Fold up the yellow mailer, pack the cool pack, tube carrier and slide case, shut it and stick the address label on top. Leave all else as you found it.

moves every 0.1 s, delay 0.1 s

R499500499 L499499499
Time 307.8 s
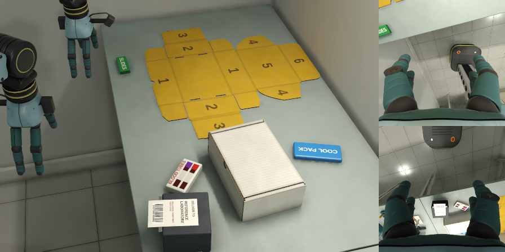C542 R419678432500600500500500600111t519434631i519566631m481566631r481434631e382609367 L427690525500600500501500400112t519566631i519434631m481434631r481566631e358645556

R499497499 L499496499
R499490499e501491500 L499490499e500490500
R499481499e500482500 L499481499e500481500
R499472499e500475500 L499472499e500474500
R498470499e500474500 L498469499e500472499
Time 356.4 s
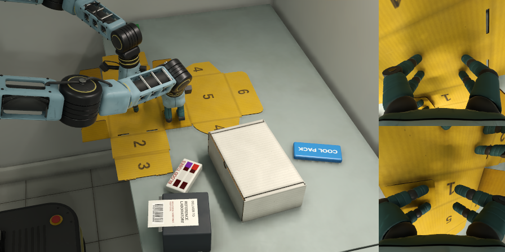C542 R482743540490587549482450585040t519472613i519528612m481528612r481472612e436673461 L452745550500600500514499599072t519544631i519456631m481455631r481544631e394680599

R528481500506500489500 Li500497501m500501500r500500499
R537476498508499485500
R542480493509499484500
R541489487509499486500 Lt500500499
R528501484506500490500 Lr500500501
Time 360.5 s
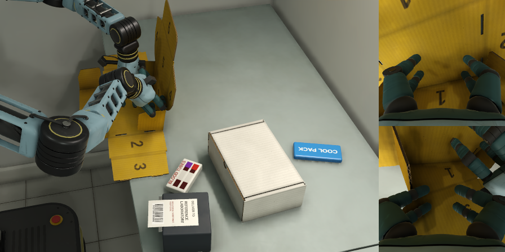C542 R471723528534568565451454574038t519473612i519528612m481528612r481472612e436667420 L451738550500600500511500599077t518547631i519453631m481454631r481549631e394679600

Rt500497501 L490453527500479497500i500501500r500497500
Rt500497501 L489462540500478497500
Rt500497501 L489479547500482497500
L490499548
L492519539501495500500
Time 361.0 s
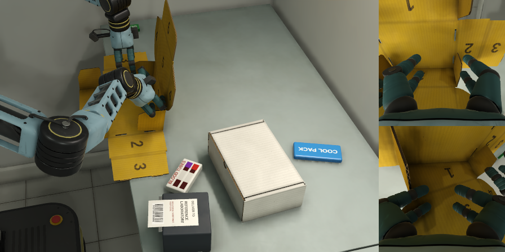C542 R471723528534568565451454574040t519472612i519528612m481528612r481472613e436667420 L447722564505600500484501599077t519546631i519454631m481454631r481547631e386672610

L495536523
L498544509
L499545501
L499538499e500510496
L499529499
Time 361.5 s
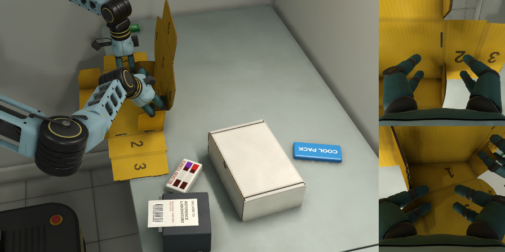C542 R471723528534568565451454574040t519472612i519528612m481528612r481472613e436667420 L446737572505600501481500598077t519546631i519454631m481454631r481546631e380676614

L499521500
L500517500
Rr500497501 L500513500
hold
hold
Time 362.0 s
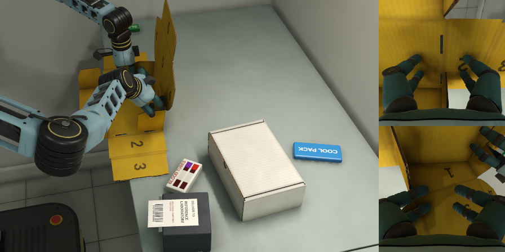C542 R471723528534568565451454574040t519472613i519528612m481528612r481472613e436667420 L446744572505600501482500598076t519547631i519454631m481454631r481546631e380678613

hold
Lm500506500r500494500
hold
Lm500506500r500494500
Lm500506500r500494500
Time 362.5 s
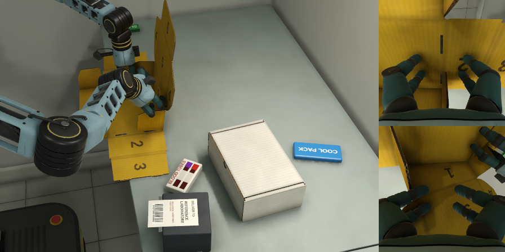C542 R470723528534568565451454574040t519472612i519528612m481528612r481472612e436668420 L446745572504600501482500598076t519547631i519454631m481458631r481542631e380678612

Lm500506500r500494500
Lm500506500r500494500
Lm500506500r500494500
Rr500496500 Lm500506499r500494499
Lm500506499r500494499
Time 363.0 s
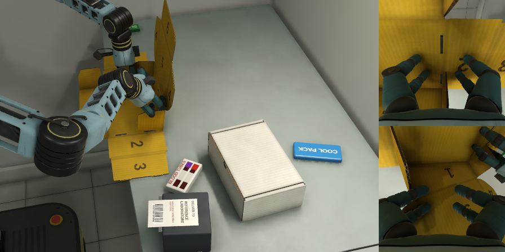C542 R470723528534568565451454574040t519472612i519528612m481528612r481472612e436668421 L446745572504600501482500598076t519547631i519454631m481467631r481534631e380678612

Rr500496501
Rr500496501
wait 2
L499507500m500517496r500483496
L499508500
Lm500516495r500484495
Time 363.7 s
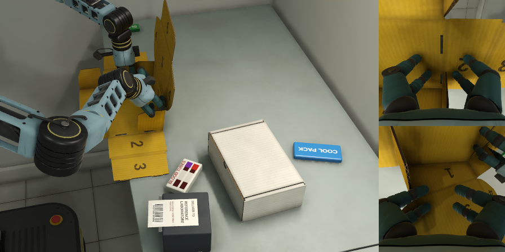C542 R470723528534568565451454574040t519472612i519528612m481528612r481472612e436668421 L446745572504600501482500598076t519547631i519454631m481477629r481523629e380678612

Lm500514495r500485495
Lm500513496r500487496
Rr500495501 Lm500512496r500488496
hold
R501503500 L500508500500500500500m500512495r500487494
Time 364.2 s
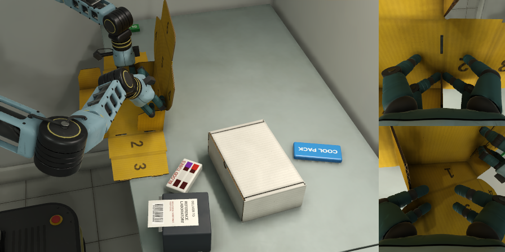C542 R470723528534568565451454574040t519472612i519528612m481528612r481472612e436668421 L446745572504600501482500598076t519547631i519454631m481493625r481508625e380678612

R505497496e497503495 L500509500499500506500
R508490490501502502500e495503490 L501510501498500511500
R505484477500504505500r500495502e490503479 L501510501498500510500
R496482464499506509500t500500499e485499469
R483485455498507513500t500501499e481491461 L499509500
